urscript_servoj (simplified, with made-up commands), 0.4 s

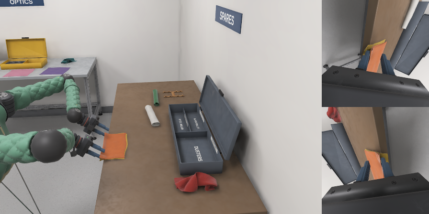R joints 106 23 -117 133 34 -87 29, 650 30 834, 82 3 -57, -57 -2 -82, 33. L joints 83 68 -96 143 23 -76 -3, 644 264 834, 82 2 -57, 57 2 82, 33. Torso joints 495. Base. Camera 928 -1254 1686, 4 91 -42, 100 -5 -2
right: servoj([1.8575, 0.3940, -2.0485, 2.3128, 0.5988, -1.5201, 0.5100])
right: rq_move(179)
left: servoj([1.4445, 1.1830, -1.6671, 2.4889, 0.4011, -1.3297, -0.0502])
left: rq_move(179)
set_torso([0.495])
set_base([0.000, 0.000, 0.0000])

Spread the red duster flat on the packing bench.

right: servoj([1.8593, 0.3956, -2.0448, 2.3126, 0.6091, -1.5169, 0.5049])
left: servoj([1.4479, 1.1849, -1.6651, 2.4890, 0.4099, -1.3304, -0.0564])
set_base([0.000, 0.000, -0.0001])
